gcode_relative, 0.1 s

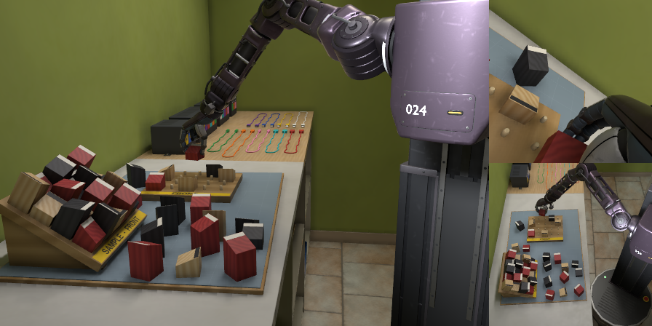R 37 -693 98, -1 0 -100, 32 -95 0, 34, tips 13 16 105, 20 63 105, 5 62 105, -9 35 48, -18 35 43. Base. Camera 877 276 393, -71 -66 -25, -67 74 -2

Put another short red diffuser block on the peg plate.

G91 G1 X5.4 Y-4.2 Z-0.8 A-0.1 B0.0 C3.1 S19.4
